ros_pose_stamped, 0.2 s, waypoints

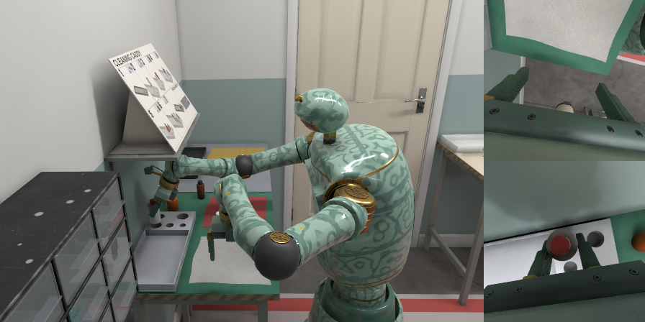R 745 -102 93, 49 -2 -87, 1 -100 3, 38. L 434 208 125, 0 -1 -100, -100 -1 0, 110. Base. Camera 362 1092 788, 4 -92 -39, -100 -4 -3
right_pose: {position: {x: 0.7450, y: -0.1021, z: 0.0934}, orientation: {x: 0.967, y: 0.011, z: 0.254, w: 0.013}}
right_gripper: {position: 0.0381}
left_pose: {position: {x: 0.4337, y: 0.2079, z: 0.1248}, orientation: {x: 0.710, y: -0.704, z: 0.001, w: 0.003}}
left_gripper: {position: 0.1100}
base: {forward: 0.0000, left: 0.0000, turn_left: 0.000}

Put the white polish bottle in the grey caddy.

right_pose: {position: {x: 0.7455, y: -0.0999, z: 0.0898}, orientation: {x: 0.966, y: 0.009, z: 0.256, w: 0.012}}
right_gripper: {position: 0.0340}
left_pose: {position: {x: 0.4338, y: 0.2078, z: 0.1247}, orientation: {x: 0.711, y: -0.703, z: 0.000, w: 0.005}}
base: {forward: 0.0003, left: 0.0000, turn_left: 0.000}
